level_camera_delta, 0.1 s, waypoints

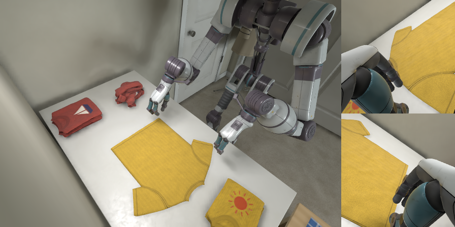R -22 727 701, 0 100 0, -74 0 -67, 22, tips 22 37 152, 30 78 153, 6 82 154. L 283 712 480, -1 100 0, 74 1 68, 36, tips 22 -30 153, 30 -86 155, 6 -86 154. Base. Camera 841, 4 73 68, 100 -5 0

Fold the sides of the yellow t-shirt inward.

R501532501500500500508t499496501i500505501m500502501 L485523531500501499501t500500500i500501500m500499500 B500500500
